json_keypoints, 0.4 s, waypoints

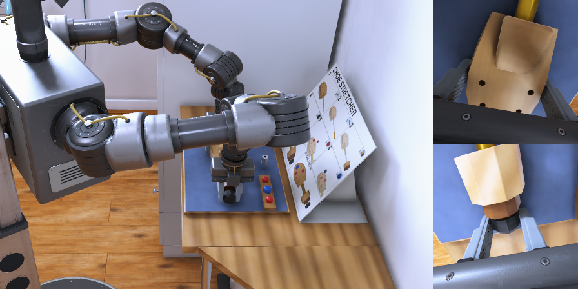R 441 -249 39, 0 2 -100, 85 -53 -1, 36. L 557 -65 36, 1 -1 -100, -85 52 -1, 88. Base. Camera -272 -1082 1057, 49 62 -61, 81 -58 6
{"right": {"points": [441.1, -251.1, 158.7, 417.8, -234.3, 38.9, 465.1, -263.6, 38.5]}, "left": {"points": [555.3, -63.8, 156.2, 510.6, -36.8, 35.5, 602.5, -92.6, 36.9]}, "base": [0.0, 0.0, 0.000]}

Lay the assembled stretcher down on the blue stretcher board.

{"right": {"points": [440.5, -252.2, 148.4, 426.5, -243.1, 28.6, 452.3, -259.0, 28.3]}, "left": {"points": [555.8, -61.4, 149.4, 516.4, -36.2, 28.6, 599.7, -87.0, 30.3]}}
